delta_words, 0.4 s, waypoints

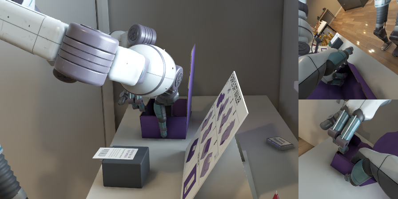R 32 513 1400, 0 100 -2, 8 2 100, 5, tips 21 47 152, 30 74 154, 6 72 154. L -28 436 1480, 25 96 8, 26 -15 95, 0, tips 83 -118 98, 34 -100 130, 10 -106 143. Base. Camera 543, -1 27 96, 100 4 0

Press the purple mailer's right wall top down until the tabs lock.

R right 1 down 8 away 2 tipnear 4 cw 6 tipleft 1 close 5t501507498i500494498m500496498 L right 11 up 7 away 74 tipaway 1 ccw 20 tipleft 3t500500500i499500500m497501495 B500500500
